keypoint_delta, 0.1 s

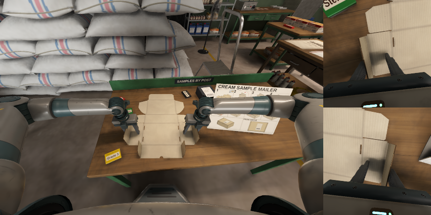R 181 655 355, -12 99 0, 99 12 0, 57. L -184 654 355, 12 99 0, 99 -12 1, 56. Base. Head 0 49. Camera 673, 0 75 66, 100 0 0

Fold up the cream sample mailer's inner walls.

R496489500500499500491501500 L503490500500498500509500500 B500500500 E499500
